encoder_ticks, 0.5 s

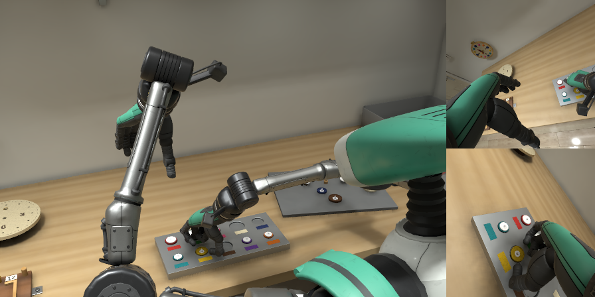R joints 103 7 -88 87 -125 73 -115, 554 144 856, 0 1 -100, 94 34 0, 25, tips 16 20 107, 16 76 107, 6 43 74, -10 41 65, -21 39 59. L joints 121 59 -49 102 84 -115 38, 467 285 1185, 0 0 -100, -100 0 0, 96, tips 15 12 123, 21 -106 124, 4 -106 125, -13 -107 122, -28 -104 102. Torso joints 148. Base. Camera -242 613 1578, 75 -50 -44, -57 -82 -3
3216,2124,1044,3036,628,2883,738,25,16,20,107,16,76,107,6,43,74,-10,41,65,-21,39,59,3425,2719,1492,3208,3002,744,2479,96,15,12,123,21,-106,124,4,-106,125,-13,-107,122,-28,-104,102,148,0,0,2048

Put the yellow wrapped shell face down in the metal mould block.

3224,2124,1052,3036,637,2891,734,21,16,22,106,16,72,107,6,43,72,-10,40,64,-21,39,58,3426,2719,1492,3208,3002,744,2479,96,15,12,123,21,-106,124,4,-106,125,-13,-107,122,-28,-104,102,148,0,0,2048
